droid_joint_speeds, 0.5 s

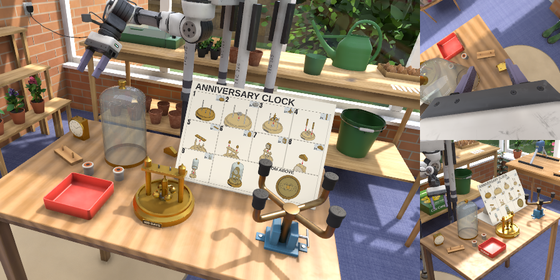R joints 76 91 -77 139 66 -76 -121, 692 -23 248, 64 7 -76, 12 -99 1, 66. Torso joints 652. Base. Camera 1145 872 567, -67 -55 -50, -67 74 9

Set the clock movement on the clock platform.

[0.37, -0.32, -0.59, -0.07, -0.43, 0.60, -0.59, 0.34, 0.000, 0.000, 0.000, 0.000]
